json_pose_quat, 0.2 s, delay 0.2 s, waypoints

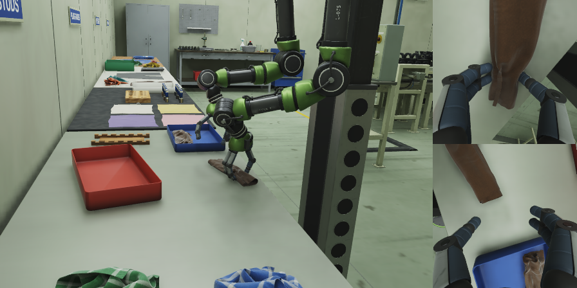R 332 -154 907, 26 32 -91, 97 -9 24, 84, tips 0 -51 146, 12 50 147, -12 50 147. L 274 58 839, 1 0 -100, -95 -33 -1, 42, tips 0 30 145, 12 -29 147, -12 -30 147. Base. Camera 637 1257 1316, -22 -93 -29, -98 21 4
{"right": {"position": [0.332, -0.154, 0.907], "rotation": [0.028, -0.709, -0.673, -0.209], "gripper": 0.084, "thumb": [0.000, -0.051, 0.146], "index": [0.012, 0.050, 0.147], "middle": [-0.012, 0.050, 0.147]}, "left": {"position": [0.274, 0.058, 0.839], "rotation": [0.003, -0.814, 0.581, -0.001], "gripper": 0.042, "thumb": [0.000, 0.030, 0.145], "index": [0.012, -0.029, 0.147], "middle": [-0.012, -0.030, 0.147]}, "base": [0.000, 0.000, 0.000]}

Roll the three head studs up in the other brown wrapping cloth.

{"right": {"rotation": [0.027, -0.708, -0.674, -0.209], "gripper": 0.085}, "left": {"position": [0.242, 0.046, 0.838], "rotation": [0.001, -0.892, 0.453, -0.002], "gripper": 0.028, "thumb": [0.000, 0.027, 0.144], "index": [0.012, -0.027, 0.146], "middle": [-0.012, -0.027, 0.146]}}
